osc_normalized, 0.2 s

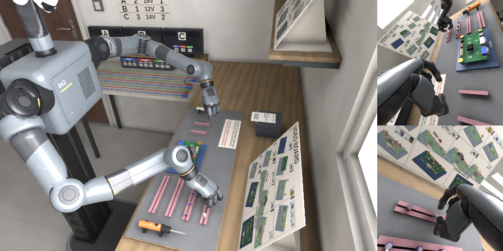R 617 -109 839, 0 0 -100, 96 -29 0, 6, tips 17 30 108, 25 62 109, 6 44 75, -13 40 67. L 537 312 914, 0 0 -100, -55 83 0, 16, tips 17 -23 108, 26 -69 109, 6 -44 75, -13 -40 66. Base. Camera 752 -691 1653, -24 75 -61, 96 26 -6

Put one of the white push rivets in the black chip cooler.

[0.000, 0.006, -0.020, 0.000, 0.000, 0.000, 0.87, 0.000, 0.000, 0.000, 0.000, 0.000, 0.000, 0.000, 0.000, 0.000, 0.000, 0.000, 0.000, 0.000, 0.000, 0.000, 0.000, 0.000, 0.000, 0.67, 0.000, 0.000, 0.000, 0.000, 0.000, 0.000, 0.000, 0.000, 0.000, 0.000, 0.000, 0.000, 0.000, 0.000, 0.000]
